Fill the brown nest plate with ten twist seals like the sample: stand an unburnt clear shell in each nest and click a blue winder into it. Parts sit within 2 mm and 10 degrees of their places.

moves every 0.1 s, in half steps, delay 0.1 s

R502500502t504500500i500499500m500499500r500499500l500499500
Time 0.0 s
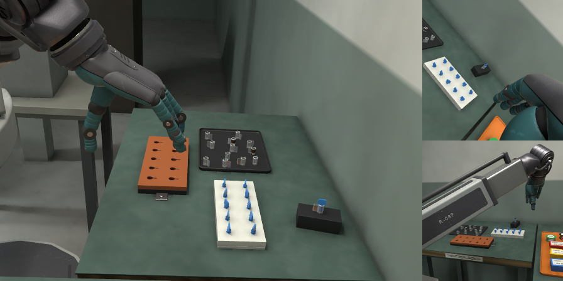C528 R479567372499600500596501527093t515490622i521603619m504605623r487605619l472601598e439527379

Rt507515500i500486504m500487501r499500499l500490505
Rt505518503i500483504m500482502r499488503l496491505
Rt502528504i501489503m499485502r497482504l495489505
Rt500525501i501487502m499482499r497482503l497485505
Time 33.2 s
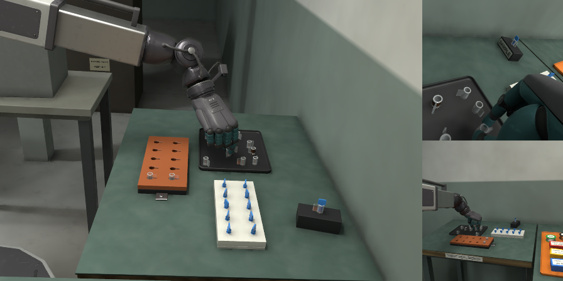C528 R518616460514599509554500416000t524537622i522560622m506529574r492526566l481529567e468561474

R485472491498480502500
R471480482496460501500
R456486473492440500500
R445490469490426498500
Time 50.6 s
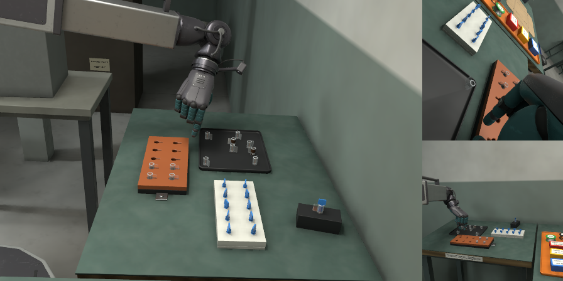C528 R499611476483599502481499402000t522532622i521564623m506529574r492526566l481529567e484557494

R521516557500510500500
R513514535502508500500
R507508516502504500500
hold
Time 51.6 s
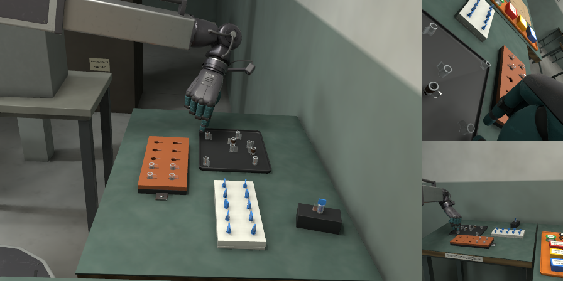C528 R504615487483599504474499403000t522532622i521564623m506529574r492526566l481529567e492561506

R509516498500502500500
R502508498
hold
hold
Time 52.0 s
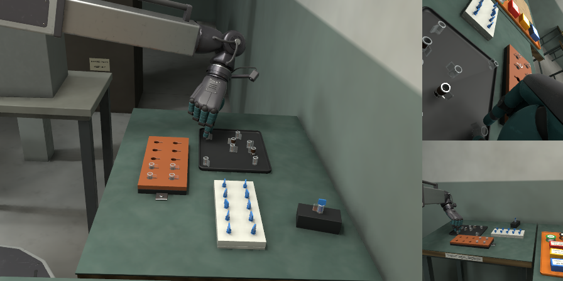C528 R506619487483599504473499404000t522532622i521564623m506529574r492526566l481529567e494564506

hold
Rt499505500i500494499
hold
hold
Rt500502500
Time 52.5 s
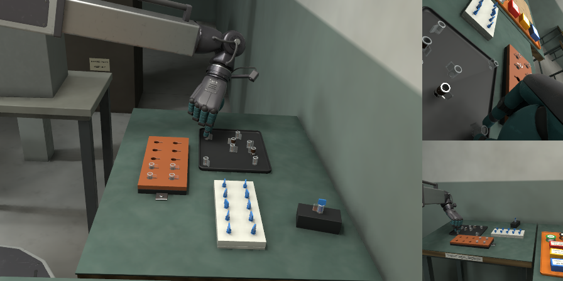C528 R506619487483599504473499404000t521535623i521560622m506529574r492526566l481529567e494564506

Rt501503499i501497499
Rt501505499i501495499
Rt501506498
Rt502507498i500497499
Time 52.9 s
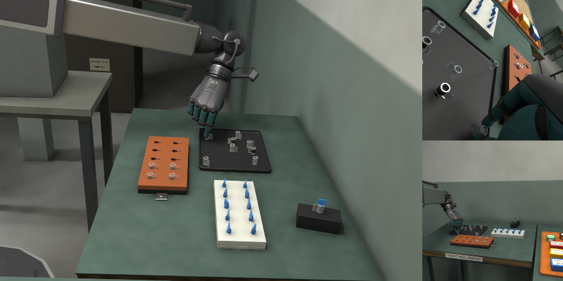C528 R506619487483599504473499404000t521536623i522559622m506529574r492526566l481529567e494564506

Rt502508498i499495499
Rt502508497i498495499
hold
hold
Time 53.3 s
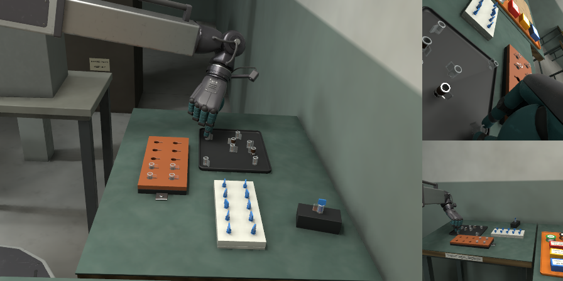C528 R506619487483599504473499404000t522537623i521559622m506529574r492526566l481529567e494564506

R502492500
R502482500
R500472498
R499466496
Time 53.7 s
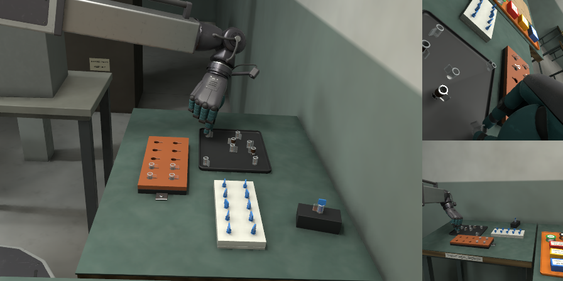C528 R506616487483599504473499404000t523537622i520559622m506529574r492526566l481529567e494562506

R492464490500496500500
R482466478498492498500
R463476458498486491500
R445486438496480487500
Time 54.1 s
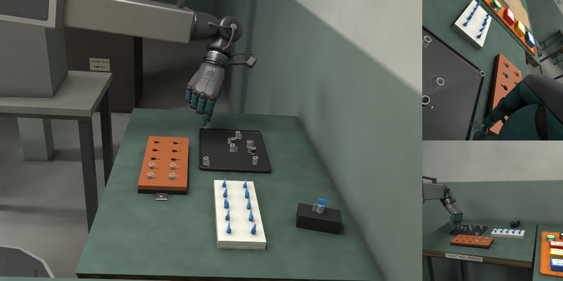C528 R503609484485599502477499403000t523537622i520559622m506529574r492526566l481529567e491556504

R431494425495476485500
R426496418495474485500
R425500416495474483500
R426504418497474483500
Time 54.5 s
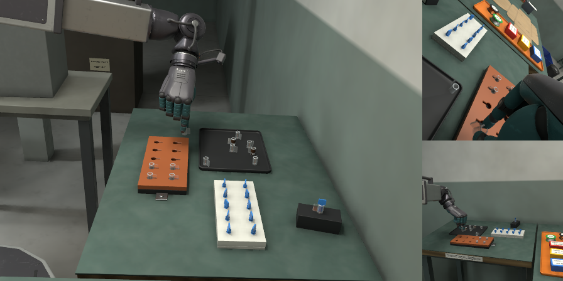C528 R489608468496600498494498400000t523537622i520559622m506529574r492526566l481529567e468554492

R433512426497476485500
R443520436498480487500
R460522454500486490500
R477518471499490494500
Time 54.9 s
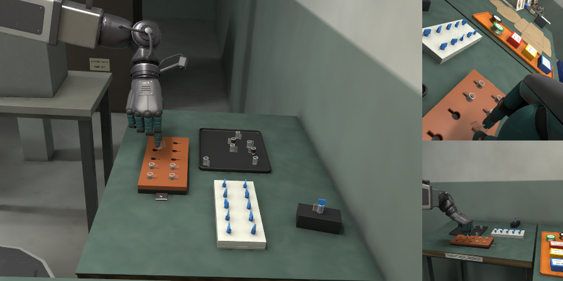C528 R476611453507600498511497401000t523537622i520559622m506529574r492526566l481529567e443555478

R491510486
hold
hold
hold
hold
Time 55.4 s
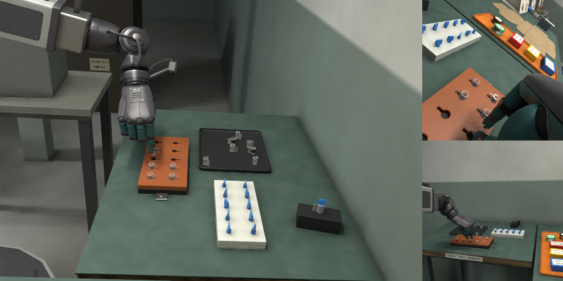C528 R473612450509600497514496401000t523537622i520559622m506529574r492526566l481529567e437557475

R502508500502492500500
R502514498502484498500
R500514498502488498500
R500510498502496500500
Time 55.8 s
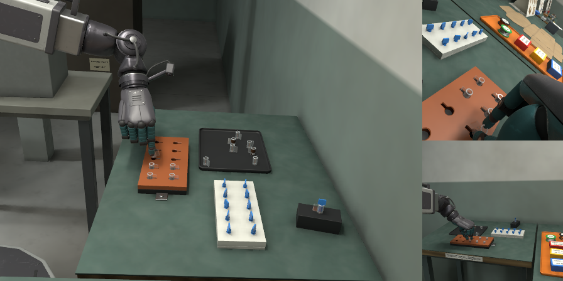C528 R473614450509600499520497402000t523537622i520559622m506529574r492526566l481529567e436558474

R502506498500500508500
R502502498499500516500
R506502501499500524500
R510504500499500526500
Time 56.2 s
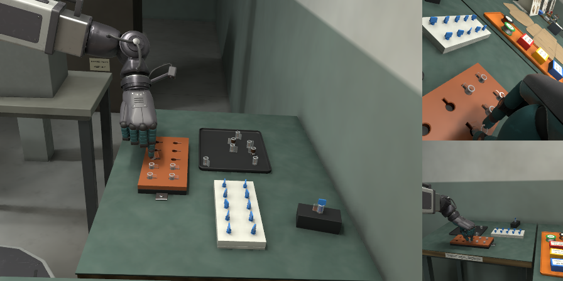C528 R473615450502600499521499402000t523537622i520559622m506529574r492526566l481529567e438559473

R510504500500500518500
hold
hold
hold
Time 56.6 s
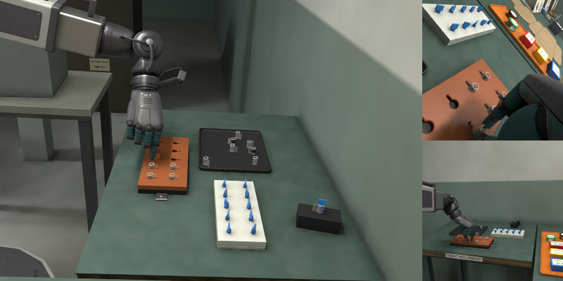C528 R474616450491600499521501402000t523537622i520559622m506529574r492526566l481529567e445559473

R504502501499500506500
R506504501500500512500
R506502499500500510500
hold
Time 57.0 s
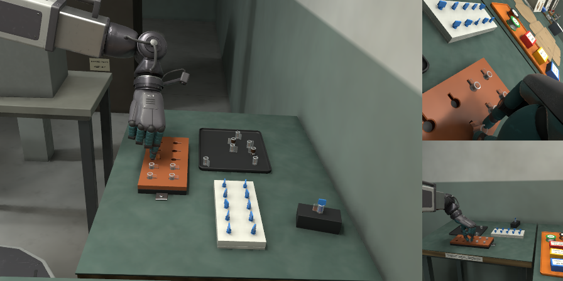C528 R474616450486599499521502402000t523537622i520559622m506529574r492526566l481529567e447559474

R502500500
hold
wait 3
R502502498
hold
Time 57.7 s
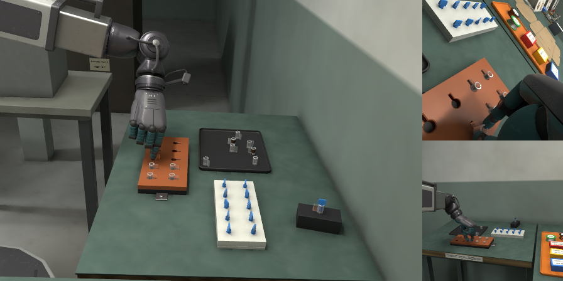C528 R475616450485599499521502402000t523537622i520559622m506529574r492526566l481529567e448559474

hold
hold
Rt501492500i500503501
Rt502492500i499503501
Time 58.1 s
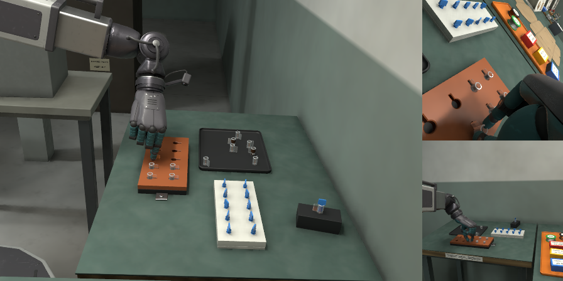C528 R475616450485599499521502402000t523537622i520559622m506529574r492526566l481529567e449559474

Rt503492499
Rt500495500i500503501
Rt498500500i501503500
Rt497502501
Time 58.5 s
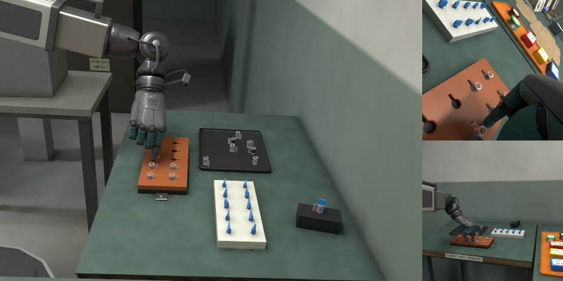C528 R475616450485599499521502402002t525529622i520562623m506529574r492526566l481529567e449559474

Rt497503500
hold
hold
R500490500
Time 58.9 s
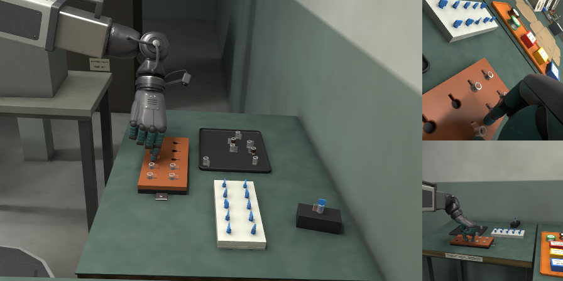C528 R475616450485599499521502402001t522531622i521564623m506529574r492526566l481529567e449559474

R502480500
R513480505500504500500
R528484514498510498500
R552490526499518496500
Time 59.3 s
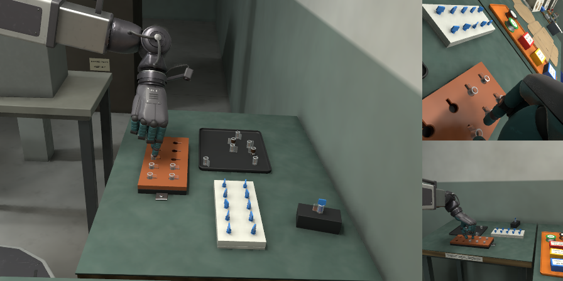C528 R476613451486599499519502402000t521531622i521564623m506529574r492526566l481529567e449557474

R574492537499526494500
R591494544500532492500
R598496550500536490500
R600502550498538489500
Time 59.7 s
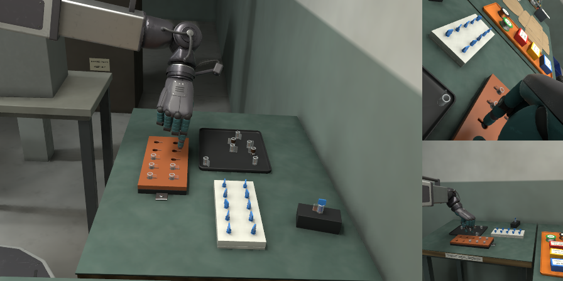C528 R492611459491600501499501400000t521531622i521564623m506529574r492526566l481529567e466556481

R598506550498536491500
R589510546498532491500
R578514540497528493500
R555516529499520496500
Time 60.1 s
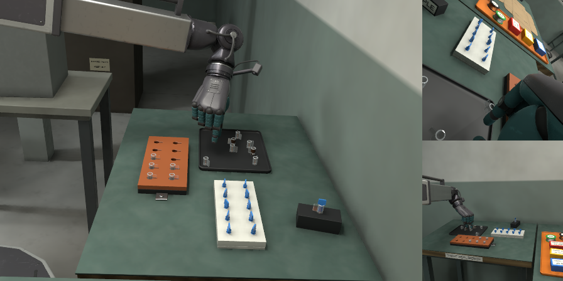C528 R512613469498600500473499404000t521531622i521564623m506529574r492526566l481529567e491558491

R533514517499512496500
R515508507
hold
hold
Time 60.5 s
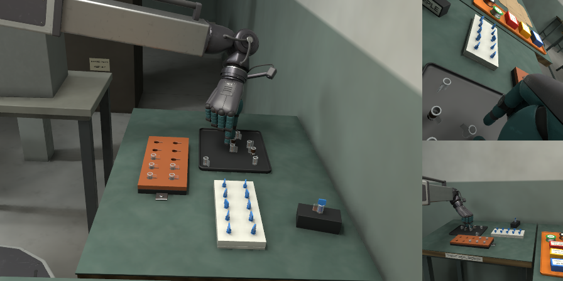C528 R519615473500600499466499406000t521531622i521564623m506529574r492526566l481529567e501561496

hold
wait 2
R500498498
hold
hold
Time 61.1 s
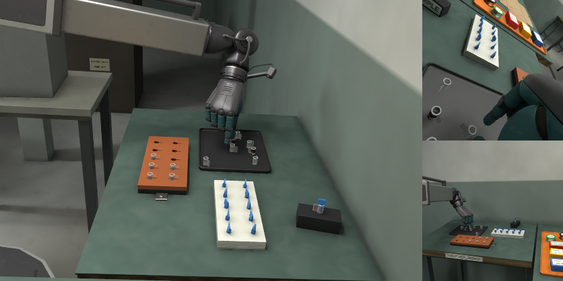C528 R519615473500600499466499406000t521531622i521564623m506529574r492526566l481529567e501561495

hold
R507510497
R513520494
R513522494
R507516497
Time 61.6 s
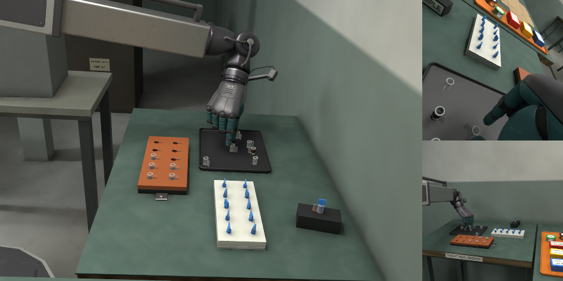C528 R520617472500600499466499406000t521531622i521564623m506529574r492526566l481529567e502562495

R502508498
hold
hold
Rt500505501i500495499
Ri501494499
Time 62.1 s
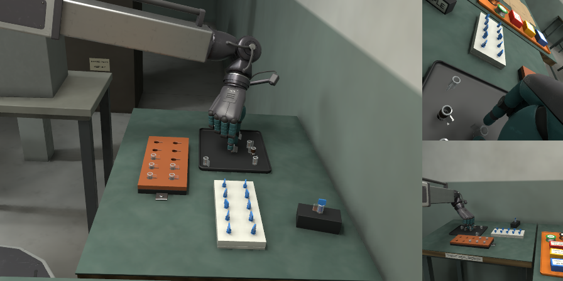C528 R521619472500600499466499406000t521531622i521564623m506529574r492526566l481529567e503564495

Rt500505500
hold
Rt499503499i500496499
Rt499504499i499495499
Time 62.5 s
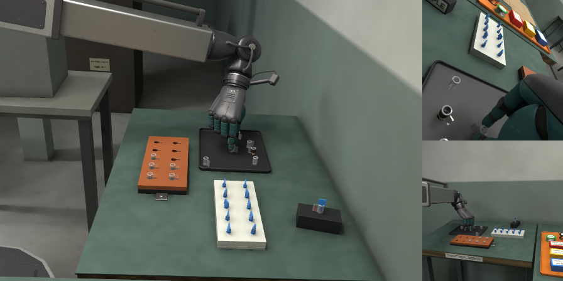C528 R521619472500600499466499406000t522535623i522560622m506529574r492526566l481529567e503564495

Rt499505499
Rt501506498
Rt502507498i499495499
hold
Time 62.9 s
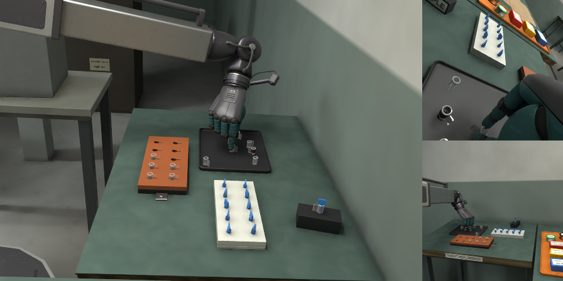C528 R521619472500600499466499406000t520536623i521558622m506529574r492526566l481529567e503564495

hold
R500492498
R500482498
R500472500
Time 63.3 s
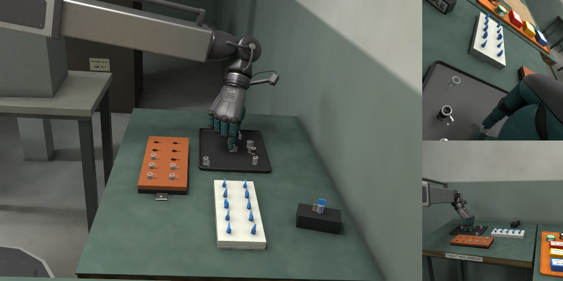C528 R521618472500600499466499406000t522536623i520559622m506529574r492526566l481529567e503564495

R498464500
R489464492500498498500
R473468482499492494500
R445478467496484489500
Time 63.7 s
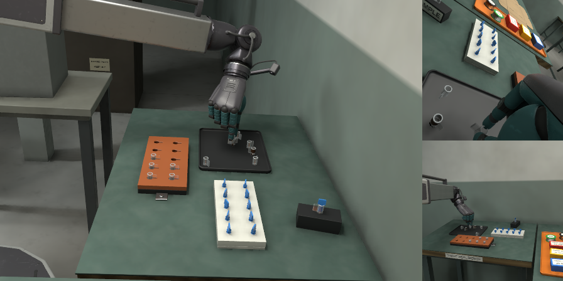C528 R520611471500600499467499406000t522536623i520559622m506529574r492526566l481529567e501557494

R419486454495476485500
R401496442496472481500
R394502439496468479500
R399510442496470479500
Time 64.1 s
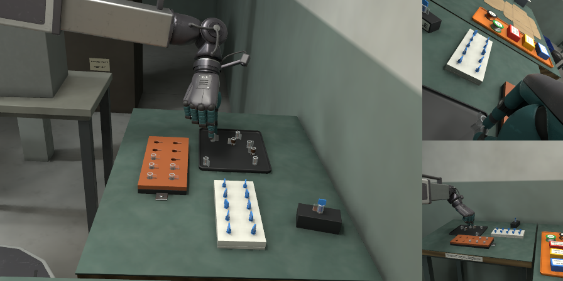C528 R505608462511599498482500402000t522536623i520559622m506529574r492526566l481529567e476555487

R414516451497476483500
R442520464498484487500
R466520477499490494500
R486512489500494498500
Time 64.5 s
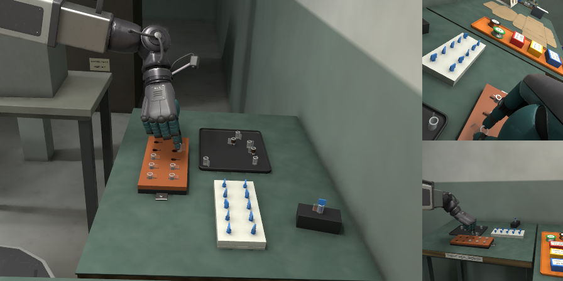C528 R487611452525597499500499400000t522536623i520559622m506529574r492526566l481529567e447558476

R496504497500498500500
hold
hold
R500508498500490498500
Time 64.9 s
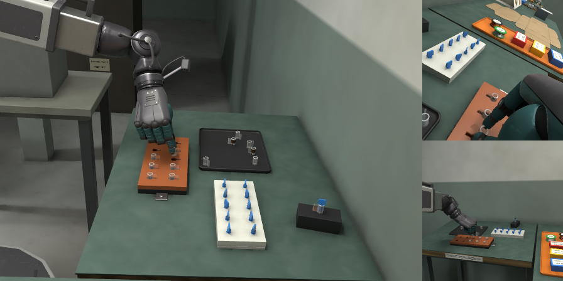C528 R485613451526597500503499400000t522536623i520559622m506529574r492526566l481529567e444559475

R500516498500482498500
R500514498500486498500
R502510498500494500500
R500506500498498508500
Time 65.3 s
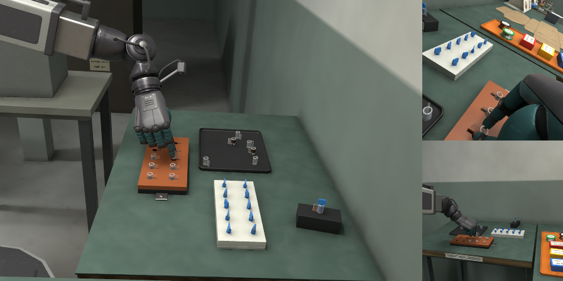C528 R485615450527596502512499401000t522536623i520559622m506529574r492526566l481529567e441561473

R500502500499500516500
R506500499500500522500
R510502500501500527500
R510502502500500518500
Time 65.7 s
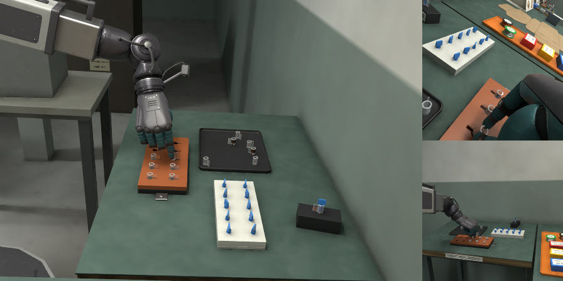C528 R485616450517599502512500401000t522536623i520559622m506529574r492526566l481529567e445560473

hold
hold
hold
R504504499500500508500
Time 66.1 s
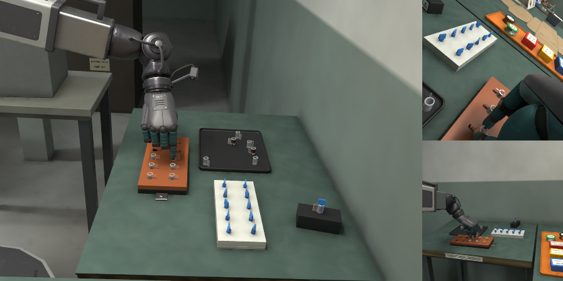C528 R486616451509600502512501401000t522536623i520559622m506529574r492526566l481529567e450560474

R506504499499500514500
hold
hold
hold
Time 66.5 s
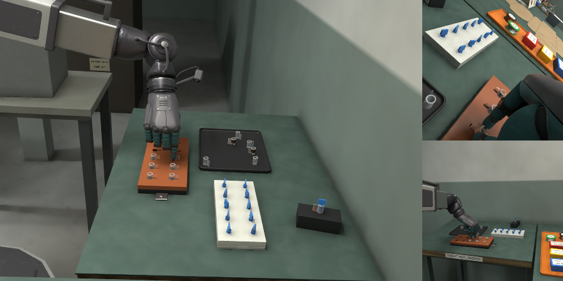C528 R486616451503600502512501401000t522536623i520559622m506529574r492526566l481529567e453560474

Rt502492500i500503501
Rt504492500i499503501
Rt505492499
Rt501496500i500503501
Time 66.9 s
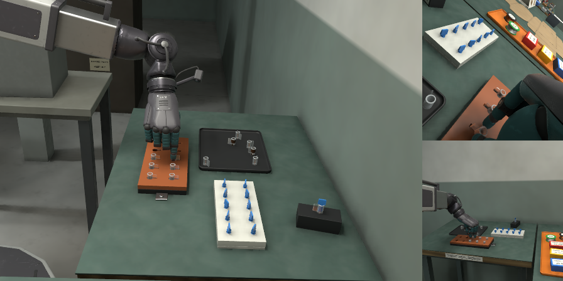C528 R486616451503600502512501401000t524532623i520560622m506529574r492526566l481529567e453560474

Rt497501500i501503501
Rt496503500
Rt497503500
Rt498502500
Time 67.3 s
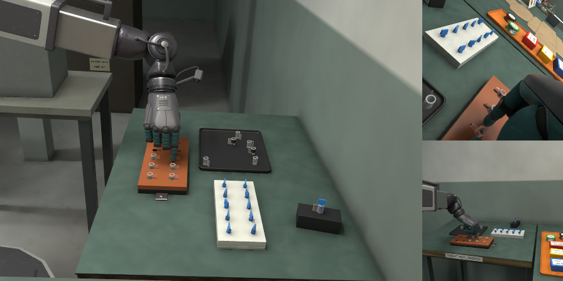C528 R486616451503600502512501401002t523529622i520564623m506529574r492526566l481529567e453560474

hold
hold
R502492498
R504482501
R513480507500496502500
